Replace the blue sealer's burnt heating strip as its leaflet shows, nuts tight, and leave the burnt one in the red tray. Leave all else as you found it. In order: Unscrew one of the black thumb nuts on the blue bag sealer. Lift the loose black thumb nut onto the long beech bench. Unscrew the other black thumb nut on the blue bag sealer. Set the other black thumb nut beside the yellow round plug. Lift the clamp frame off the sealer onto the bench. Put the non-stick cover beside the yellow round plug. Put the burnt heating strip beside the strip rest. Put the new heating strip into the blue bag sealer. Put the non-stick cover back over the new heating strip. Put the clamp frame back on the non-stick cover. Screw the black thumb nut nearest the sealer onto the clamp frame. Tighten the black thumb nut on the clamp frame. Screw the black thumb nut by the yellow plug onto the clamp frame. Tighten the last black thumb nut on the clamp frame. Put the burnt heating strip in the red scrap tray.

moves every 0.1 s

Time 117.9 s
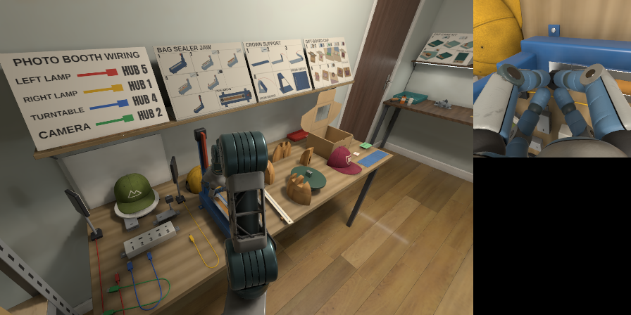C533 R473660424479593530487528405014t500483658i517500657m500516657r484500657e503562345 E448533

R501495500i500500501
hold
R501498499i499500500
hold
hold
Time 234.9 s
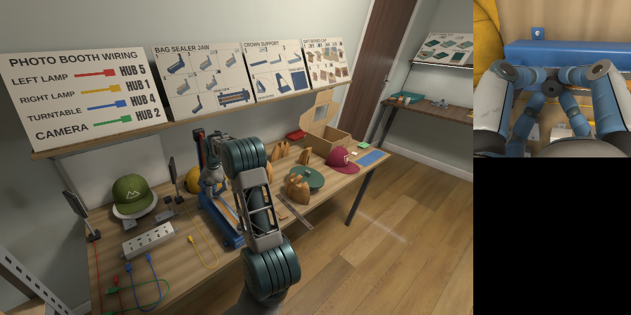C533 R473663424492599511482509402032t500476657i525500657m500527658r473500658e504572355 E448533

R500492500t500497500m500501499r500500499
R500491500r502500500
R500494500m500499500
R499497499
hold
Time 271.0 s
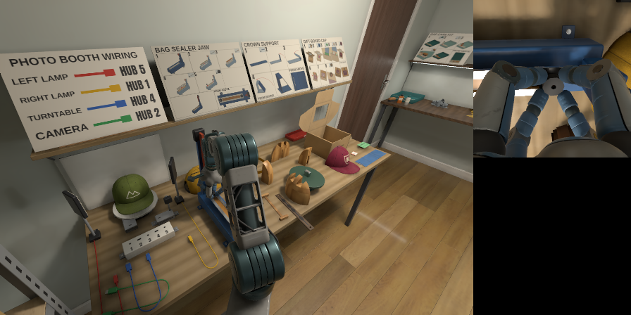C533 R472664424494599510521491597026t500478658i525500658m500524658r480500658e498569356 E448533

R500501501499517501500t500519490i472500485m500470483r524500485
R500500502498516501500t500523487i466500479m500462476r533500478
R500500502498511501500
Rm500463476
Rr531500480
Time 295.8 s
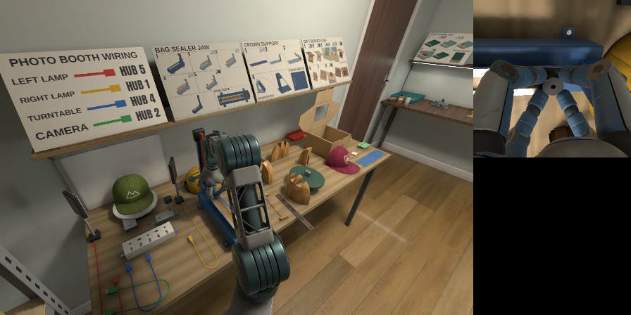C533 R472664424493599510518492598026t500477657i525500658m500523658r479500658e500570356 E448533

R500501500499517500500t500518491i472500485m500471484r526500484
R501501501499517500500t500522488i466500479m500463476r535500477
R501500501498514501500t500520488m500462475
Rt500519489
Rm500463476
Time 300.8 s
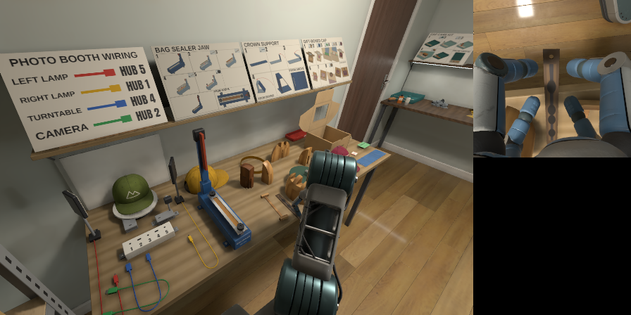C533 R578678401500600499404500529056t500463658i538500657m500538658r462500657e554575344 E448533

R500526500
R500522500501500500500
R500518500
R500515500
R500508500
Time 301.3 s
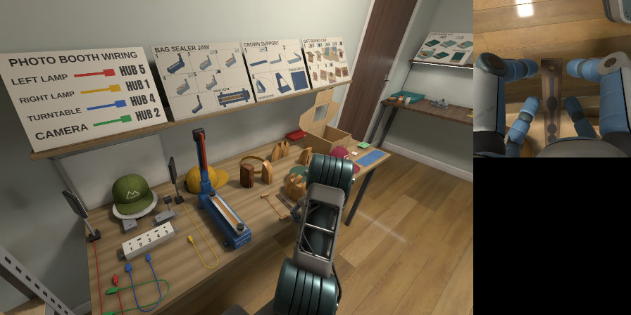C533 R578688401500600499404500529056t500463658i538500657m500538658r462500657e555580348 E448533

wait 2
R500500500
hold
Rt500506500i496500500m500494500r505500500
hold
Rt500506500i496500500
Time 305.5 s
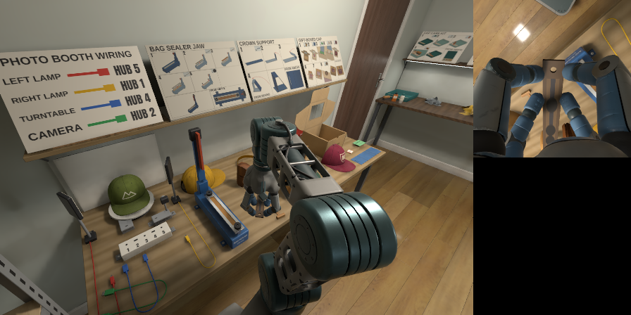C534 R516623363500600499436501577035t500474657i530500657m500528657r471500657e531560293 E446534

E420519
E391526
E376530
E376530
E393525
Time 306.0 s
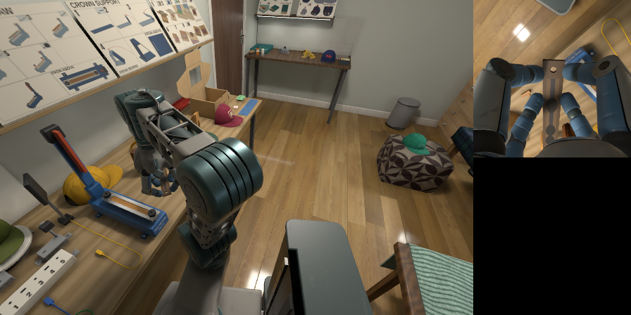C542 R438621350501600500404501528035t500474657i530500657m500528657r471500657e489557300 E411542

E424518
hold
hold
hold
hold
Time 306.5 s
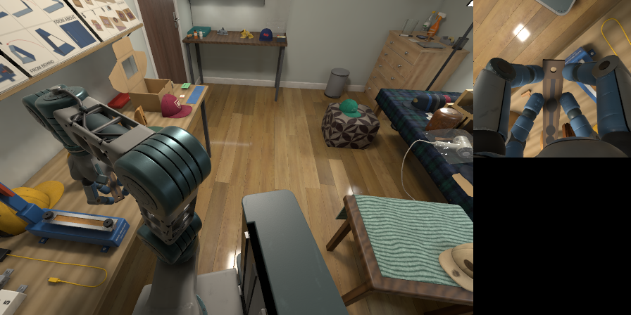C545 R415620335501600500400501508035t500474657i530500657m500528657r471500657e476556297 E400545

hold
Ri489501496m501487495r510501497
hold
B500500502
B499500507
B497500515
B495500523
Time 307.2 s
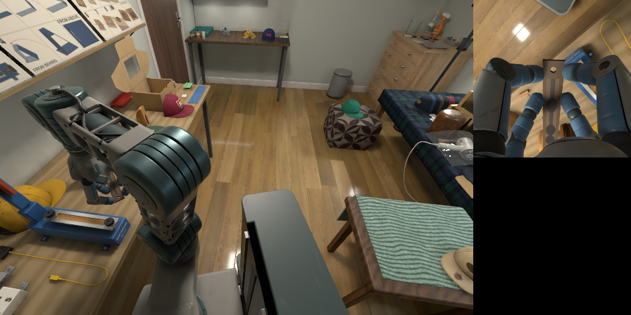C545 R415620335501600500400501508035t500474657i530500657m500528657r471500657e476556297 E400545

B494500530
B493500537
B491500544
B490500551
B489499557
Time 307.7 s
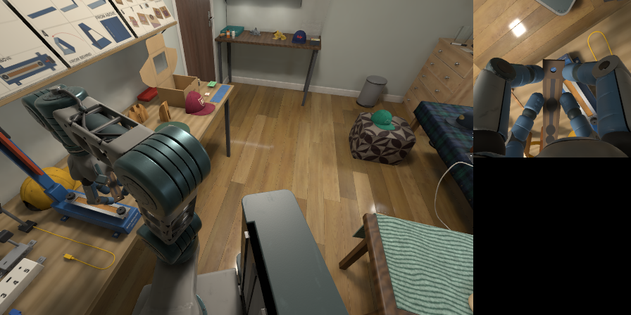C545 R415620335501600500400501508035t500474657i530500657m500528657r471500657e475556297 E400545

R499500499 B488499562
B487499566
B486499570
B485499574
B484499577
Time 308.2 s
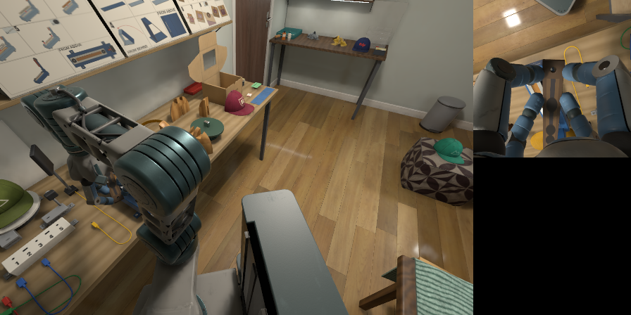C545 R415620335501600500400501508035t500474657i530500657m500528657r471500657e476556297 E400545

B484499580
B484499581
R499500500 B484499582
B484499582
B484499581
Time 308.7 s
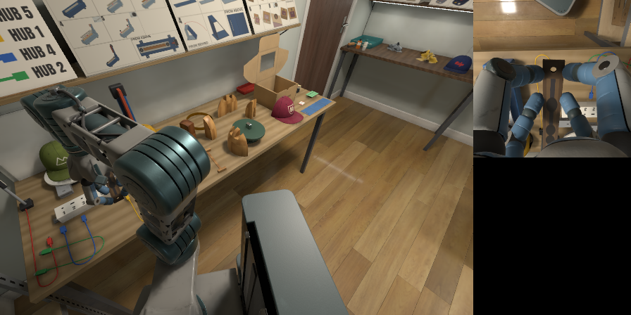C545 R415620335501600500400501508035t500474657i530500657m500528657r471500657e475556297 E400545

B484499579
B484499576
Rt500507497i489501496m501487495r510501496 B485499573
R500499500500500501500i489501496m501487495r510501496 B486499569
Ri489501496m501487495r510501496 B487499565
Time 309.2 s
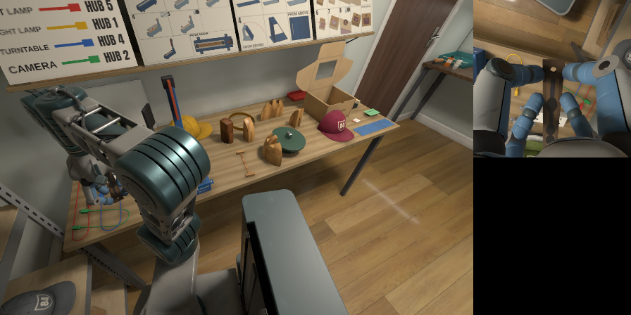C545 R415620335500600500400500508035t500474657i530500657m500528657r471500657e476556297 E400545

R501500500i489501496m501487495r510501496 B489499559
Ri489501496m501487495r510501496 B490499553
Ri489501496m501487495r510501496 B490499547
Ri489501496m501487495r510501496 B491499541
Ri489501496m501487495r510501496 B493499533
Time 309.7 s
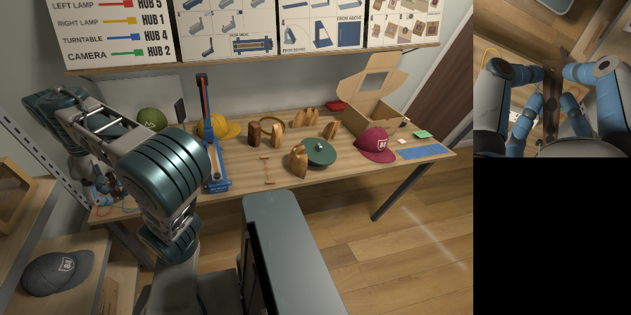C545 R415620335500600500400500508035t500474657i530500657m500528657r471500657e476556297 E400545

Ri489501496m501487495r510501496 B495499525
R500500501i489501496m501487495r510501496 B497499518
Ri489501496m501487495r510501496 B498499511
Ri489501496m502487495r510501496
Ri489501496m502487495r510501496 B497499500
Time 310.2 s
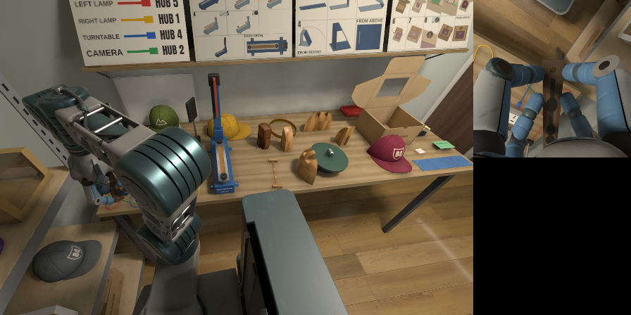C545 R415620335500600500400500508035t500474657i530500657m500528657r472500657e476556297 E400545

Ri489501496m502487495r510501496 B494499499
Ri489501496m502487495r510501496 B490499499
Ri489501496m502487495r510501496 B487499498
Ri489501496m502487495r510501496 B483500498
Ri489501496m502487495r510501496 B479500497
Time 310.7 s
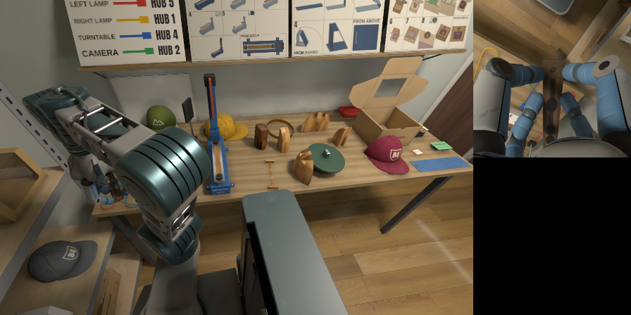C545 R415620335500600500400500508035t500474657i530500657m500528657r472500657e476556297 E400545

Ri489501496m502487495r510501496 B475500497
Ri489501496m502487495r510501496 B471500497
Ri489501496m502487495r510501496 B468500497
Ri489501496m502487495r510501496 B465500497
Ri488501496m502487495r510501496 B461500497
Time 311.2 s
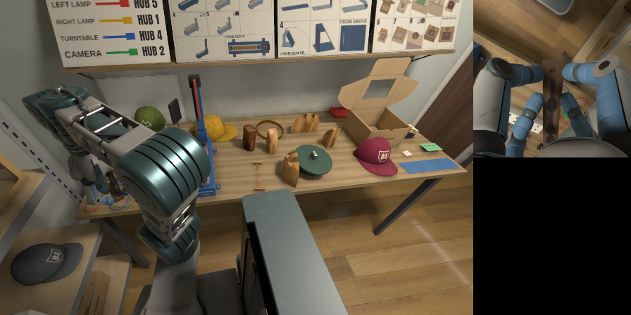C545 R415620335500600500400500508035t500474657i530500657m500528657r472500657e476556297 E400545

Ri488501496m502487495r510501496 B458500497
Ri489501496m502487495r510501496 B455500497
Ri489501496m502487495r510501496 B452500497
Ri489501496m502487495r510501496 B449500497
Rt500506498i489501496m502487495r510501496 B446501497
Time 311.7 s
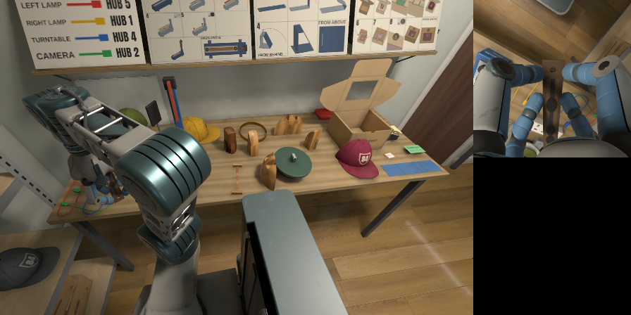C545 R415620335500600500400500508035t500474657i530500657m500528657r471500657e476556297 E400545

Ri489501496m502487495r510501496 B444501497
Ri489501496m502487495r510501496 B442501499
Ri489501496m502487495r510501496 B439500500
Ri489501496m502487495r510501496 B437500500
Ri489501496m502487495r510501496 B435501499
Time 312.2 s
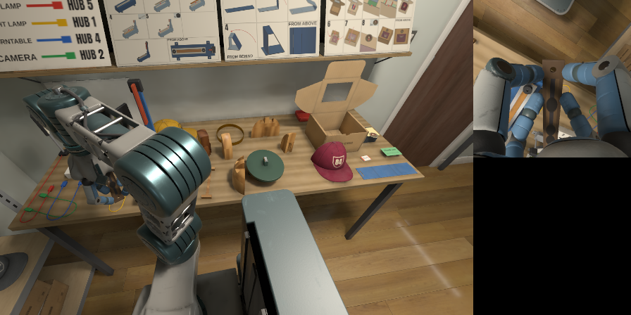C545 R415620335500600500400500508036t500473657i530500657m500528657r471500657e476556297 E400545

Ri489501496m502487495r510501496 B433501499
Ri489501496m502487495r510501496 B432500501
Ri489501496m502487495r510501496 B431500502
Ri489501496m502487495r510501496 B429500500
Ri489501496m502487495r510501496 B428500499
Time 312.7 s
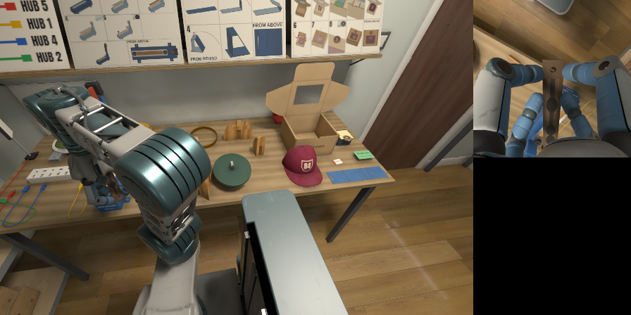C545 R415620335500600500400500508036t500473657i530500657m500528657r471500657e476556297 E400545

Ri489501496m502487495r510501496 B427500499
Ri489501496m502487495r510501496 B426500499
Ri489501496m502487495r510501496 B426500499
Ri489501496m502487495r510501496 B426500500
Ri489501496m502487495r510501496 B426500500
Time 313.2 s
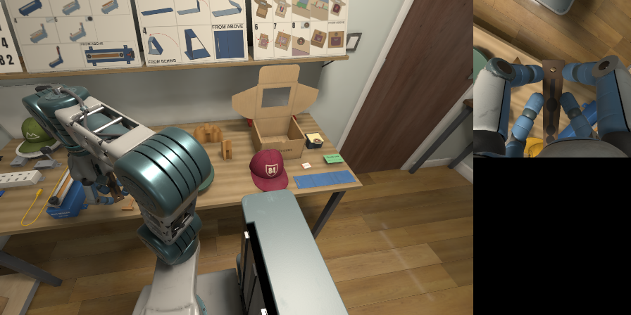C545 R415620335500600500400500508036t500473657i530500657m500528657r471500657e476556297 E400545

Ri489501496m502487495r510501496 B426500499
Ri489501496m502487495r510501496 B426500499
Ri489501496m502487495r510501496 B426500499
Ri489501496m502487495r510501496 B427500500
Ri489501496m502487495r510501496 B429500500
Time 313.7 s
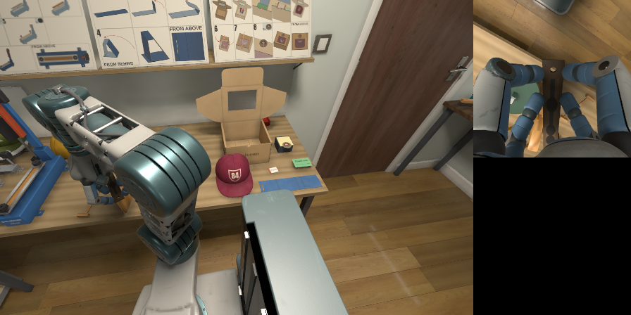C545 R415620335500600500400500508036t500473657i530500657m500528657r471500657e476556297 E400545

Ri489501496m502487495r510501496 B430500500
Ri489501496m502487495r510501496 B431500499
Ri489501496m502487495r510501496 B432500499
Ri489501496m502487495r510501496 B433500499
Ri489501496m502487495r510501496 B435500500
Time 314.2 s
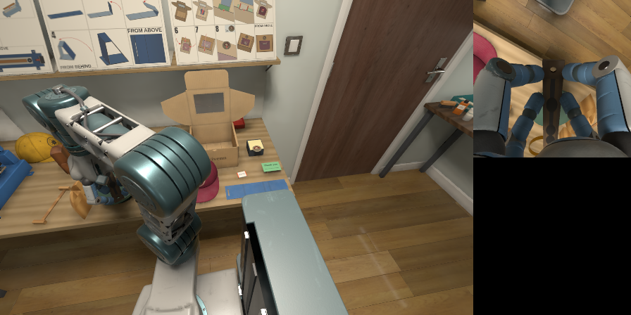C545 R415620335500600500400500508036t500473657i530500657m500528657r471500657e476556297 E400545

Ri489501496m502487495r510501496 B438500500
Ri489501496m502487495r510501496 B440500499
Ri489501496m502487495r510501496 B442500499
Ri489501496m502487495r510501496 B444500500
Ri489501496m502487495r510501496 B447500500
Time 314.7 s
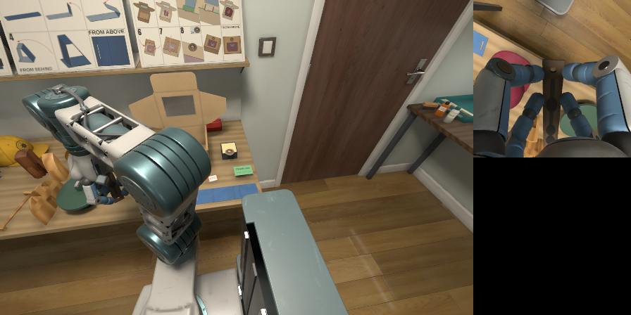C545 R415620335500600500400500508036t500473657i530500657m500528657r471500657e476556297 E400545

Ri489501496m502487495r510501496 B450500500
Ri488501496m502487495r510501496 B453500499
Ri488501496m502487495r510501496 B456500499
Ri489501496m502487495r510501496 B459500500
Ri489501496m502487495r510501496 B462500500
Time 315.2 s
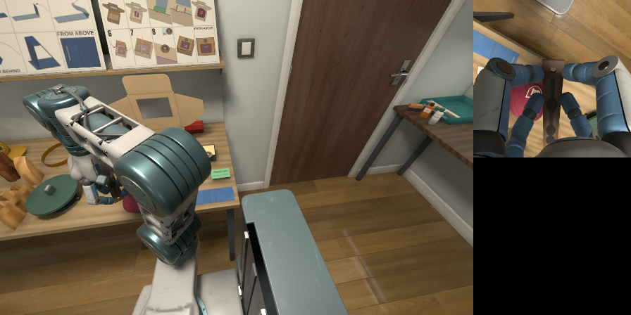C545 R415620335500600500400500508036t500473657i530500657m500528657r471500657e476556297 E400545

Ri489501496m502487495r510501496 B466500500
Ri489501496m502487495r510501496 B469500500
Ri489501496m502487495r510501496 B472500500
Rm502487495r511501496 B476500500
Ri489501495m502487495r511501495 B480500500
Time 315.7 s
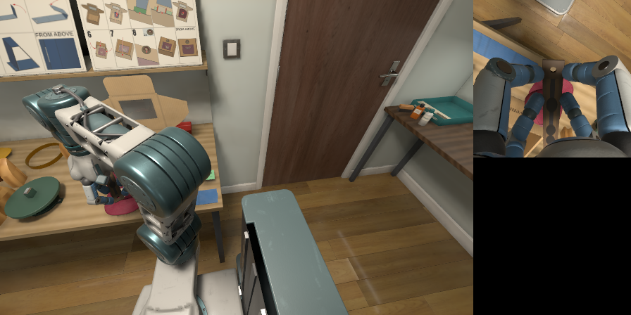C545 R415620335500600500400500508036t500473657i530500657m500528657r471500657e475556297 E400545

Ri489501495m502487495r510501495 B484500500
Rm502487495r510501496 B487500500
Ri489501496m502487495r510501496 B491500500
Ri489501496m502487495r510501496 B495500500
Ri489501496m502487495r510501496 B498500501
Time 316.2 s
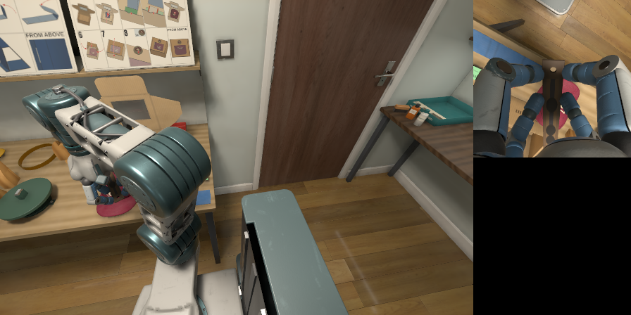C545 R415620335500600500400500508036t500473657i530500656m500528657r471500657e476556297 E400545

Ri489501496m502487495r510501496 B496500506
Ri489501496m502487495r510501496 B491500514
Ri489501496m502487495r510501496 B485500522
Ri489501496m502487495r510501496 B479500529
Ri489501496m502487495r510501496 B473500537
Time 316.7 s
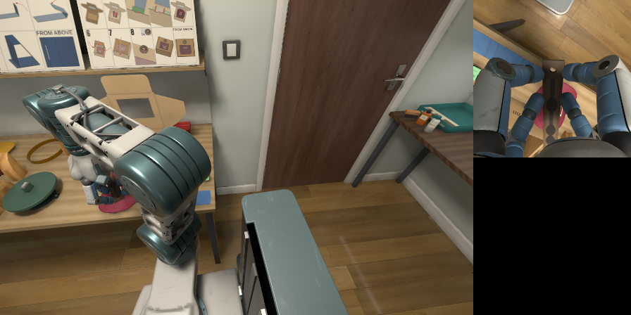C545 R415620335500600500400500508036t500473657i530500656m500528657r471500657e476556297 E400545

Ri489501496m502487495r510501496 B468499545
Ri489501496m502487495r510501496 B464499552
Ri489501496m502487495r510501496 B459498557
R500499499i489501496m502487495r510501496 B455498562
Ri489501496m502487495r510501496 B451497567
